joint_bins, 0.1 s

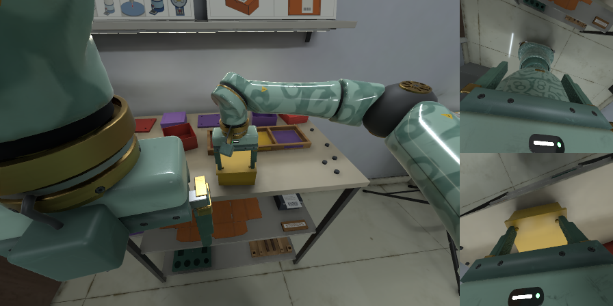R joints 111 27 -94 95 -122 112 -137, 529 -112 77, 3 -6 -100, 20 98 -6, 87. L joints 148 23 -89 127 164 -97 130, 281 51 227, 0 0 -100, 0 -100 0, 110. Torso joints 232. Base. Head -13 40. Camera 196 -18 415, 74 -17 -65, -22 -98 0

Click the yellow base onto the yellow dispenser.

128 129 128 128 128 128 128 187 128 128 128 128 128 128 128 255 128 128 128 128 128 128
